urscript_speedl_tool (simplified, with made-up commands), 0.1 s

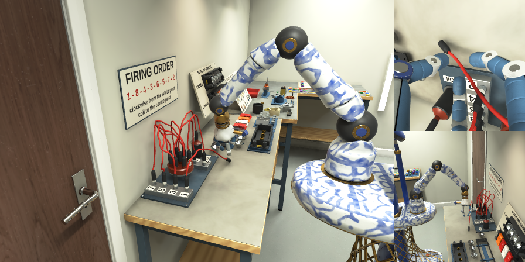R 124 503 1034, 19 91 36, -79 36 -50, 30, tips 0 -23 146, 20 11 147, -20 11 146. Base. Camera 623, -1 37 93, 100 3 0

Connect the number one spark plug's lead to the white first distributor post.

speedl(in_tool([-0.081, -0.035, 0.120, 0.14, -0.01, -0.51]), a=5)
rq_move(201)
set_thumb([0.000, 0.000, 0.000])
set_index([0.000, 0.000, 0.000])
set_middle([0.000, 0.000, 0.000])
set_base([0.000, 0.000, 0.00])
